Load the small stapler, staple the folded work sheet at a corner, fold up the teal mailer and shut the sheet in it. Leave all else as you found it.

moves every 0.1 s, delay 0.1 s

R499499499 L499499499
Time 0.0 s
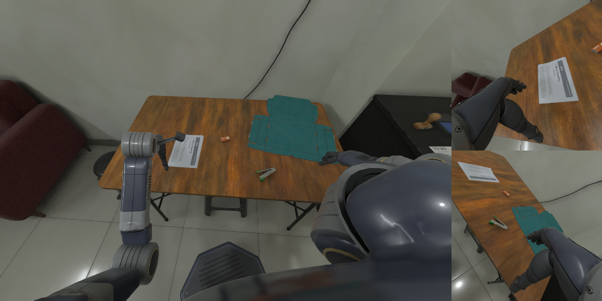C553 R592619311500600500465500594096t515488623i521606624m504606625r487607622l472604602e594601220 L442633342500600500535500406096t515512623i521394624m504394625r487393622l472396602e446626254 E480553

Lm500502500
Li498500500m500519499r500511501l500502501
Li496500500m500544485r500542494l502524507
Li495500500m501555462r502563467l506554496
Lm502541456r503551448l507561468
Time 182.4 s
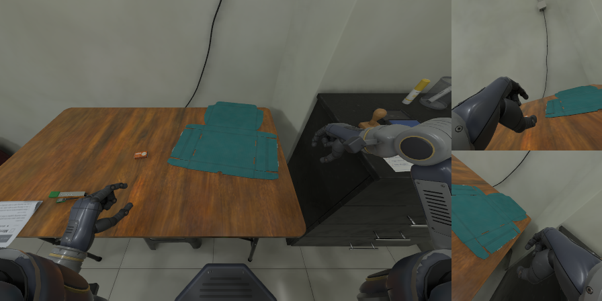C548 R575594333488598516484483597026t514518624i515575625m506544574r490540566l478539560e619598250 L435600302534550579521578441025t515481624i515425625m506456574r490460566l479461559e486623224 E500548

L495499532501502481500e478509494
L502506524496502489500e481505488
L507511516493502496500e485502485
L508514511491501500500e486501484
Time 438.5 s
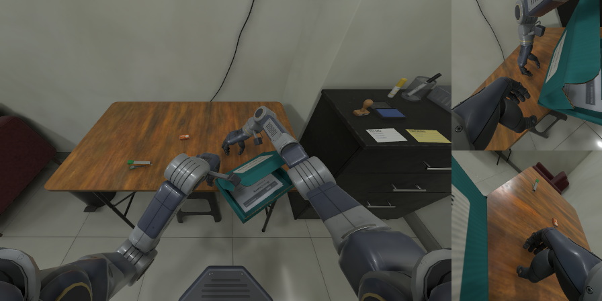C548 R513649379500600500400500506040t515519625i521575625m504575625r488575621l473577609e560593307 L491622328502600507479507402040t515481624i521426626m504426625r488425622l472423609e442629267 E500548

L477491496
L477491496
L478492496e492499497
L480493496e492499498
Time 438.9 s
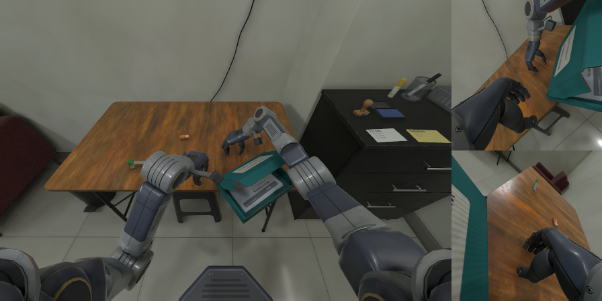C548 R513649379500600500400500506040t515519625i521575625m504575625r488575621l473577609e560593307 L481618327502600507479507402040t515481624i521426626m504426625r488425622l472423609e440629265 E500548

L487495497
hold
hold
hold
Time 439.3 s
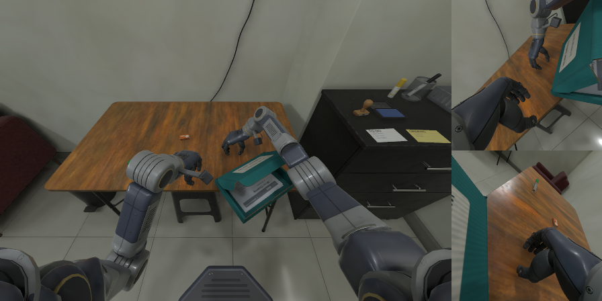C548 R513649379500600500400500506040t515519625i521575625m504575625r488575621l473577609e560593307 L477617326502600507479507402040t515481624i521426626m504426625r488425622l472423609e438629264 E500548

hold
R500489498 L491495502501504500500
R500478498e507494503 L481490506502509499500
R500474498 L477488507502511499500
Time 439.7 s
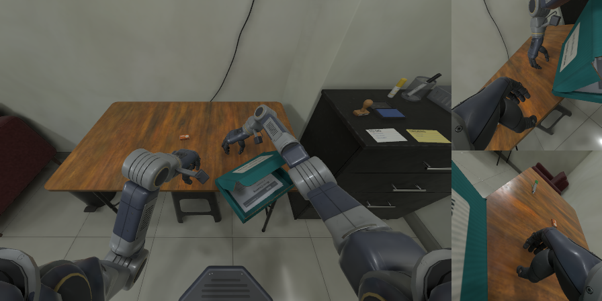C548 R513645379500600500400500506040t515519625i521575625m504575625r488575621l473577609e561592307 L473615328503600508473508404040t515481624i521426626m504426625r488425622l472423609e436629264 E500548

R500475498 L477488507502511499500
R500472499 L477488506502511499500
R501468499 L478487506502511499500
R500460499 L478488507501511499500
